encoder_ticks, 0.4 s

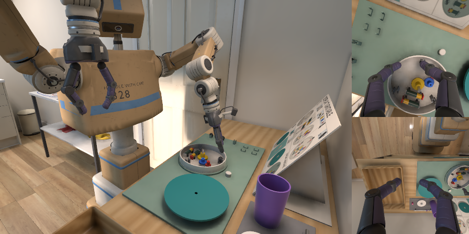R joints -16 146 52 118 -73 54 72, 297 -281 295, 0 0 -100, 0 100 0, 40, tips 0 -29 146, 0 28 146. L joints 118 0 -123 95 -63 7 -62, 449 124 74, 28 12 -95, 42 -91 1, 41, tips 0 29 146, 0 -28 147. Torso joints 454. Base. Camera 705 -500 410, -58 75 -32, 79 61 1
1871,3712,2638,3394,1219,2661,2872,40,0,-29,146,0,28,146,3386,2047,645,3132,1330,2125,1342,41,0,29,146,0,-28,147,454,0,0,2048

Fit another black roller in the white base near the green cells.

1871,3712,2638,3394,1219,2661,2872,40,0,-29,146,0,28,147,3379,2168,669,3184,1230,2185,1632,42,0,29,146,0,-29,146,454,0,0,2048
